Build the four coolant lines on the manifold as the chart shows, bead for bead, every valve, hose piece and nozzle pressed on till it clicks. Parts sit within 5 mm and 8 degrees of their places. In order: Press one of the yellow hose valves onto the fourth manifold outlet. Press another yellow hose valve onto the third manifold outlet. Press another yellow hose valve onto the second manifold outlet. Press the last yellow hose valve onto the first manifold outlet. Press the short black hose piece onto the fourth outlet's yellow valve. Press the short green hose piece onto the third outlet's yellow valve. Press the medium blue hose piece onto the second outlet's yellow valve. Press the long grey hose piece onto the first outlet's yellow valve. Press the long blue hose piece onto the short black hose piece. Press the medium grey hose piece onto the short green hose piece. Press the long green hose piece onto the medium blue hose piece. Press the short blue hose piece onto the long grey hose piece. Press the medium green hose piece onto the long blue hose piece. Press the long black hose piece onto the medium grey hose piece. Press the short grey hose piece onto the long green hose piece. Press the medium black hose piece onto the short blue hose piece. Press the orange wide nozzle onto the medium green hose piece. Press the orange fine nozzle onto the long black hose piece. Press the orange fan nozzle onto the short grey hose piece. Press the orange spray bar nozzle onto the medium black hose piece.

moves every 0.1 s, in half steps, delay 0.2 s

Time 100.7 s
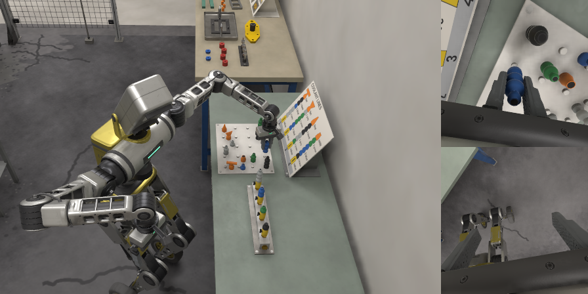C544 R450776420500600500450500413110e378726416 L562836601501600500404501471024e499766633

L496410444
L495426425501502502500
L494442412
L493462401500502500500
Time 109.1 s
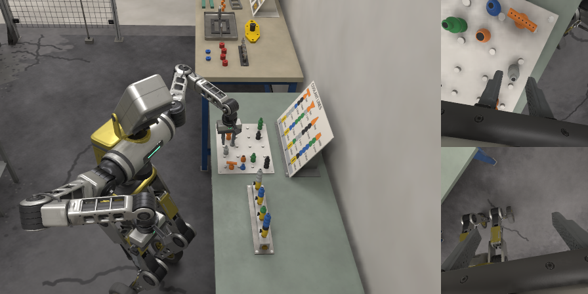C544 R450776420500600500450500413110e378726416 L515834603500600499401500484036e457768646

hold
L500502500
hold
L500500500500502500500
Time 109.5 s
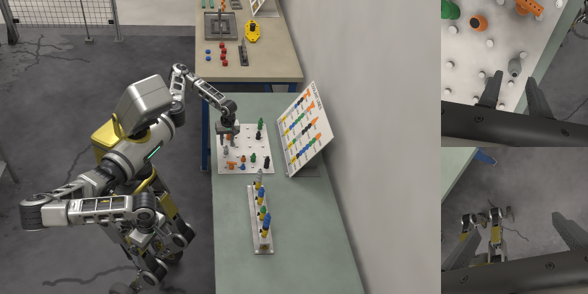C544 R450776420500600500450500413110e378726416 L514838606500600500401500484036e456767646

L500500500
hold
L500502500
L500516500
L500532500
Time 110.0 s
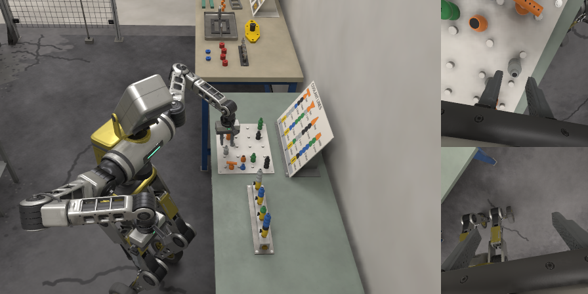C544 R450776420500600500450500413110e378726416 L514838606500600500401500485036e457767646

L500544500e515504499
L500552500e517510499
L500546500
L502536499
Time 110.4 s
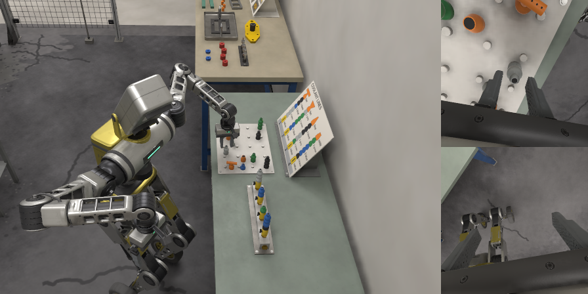C544 R450776420500600500450500413110e378726417 L514846606500600500401500485036e459768646

L500526500
L500514500
L500506500
hold
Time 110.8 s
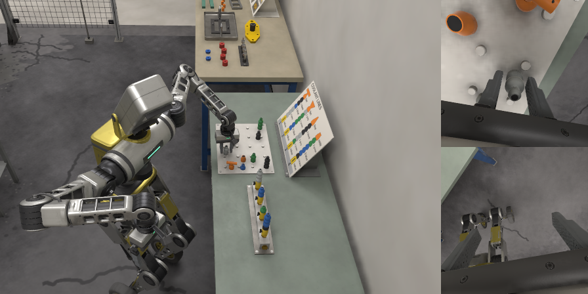C544 R450776420500600500450500413110e378726416 L514853606500600500401500485036e462768646

hold
L500500500500500500464
hold
hold
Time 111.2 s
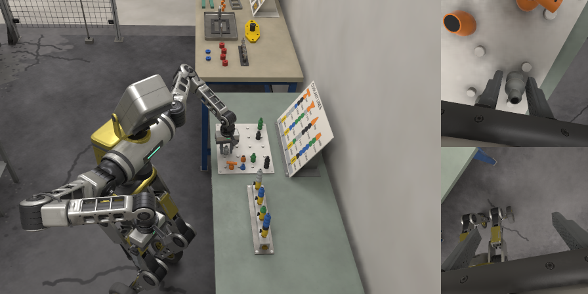C544 R450776420500600500450500413110e378726416 L514853606500600500401500485036e463768646

hold
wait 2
L500484500
L499466498
L499440494500498500500e476502500
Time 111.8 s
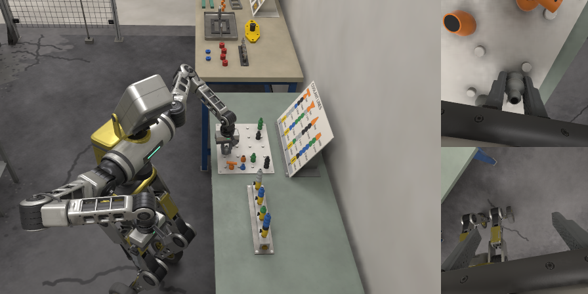C544 R450776420500600500450500413110e378726416 L515852606500600500401500485025e462768646

L505418487e483500501
L513410467500496500500e511502499
L520416444e544504499
L528428425500498500500e579498493
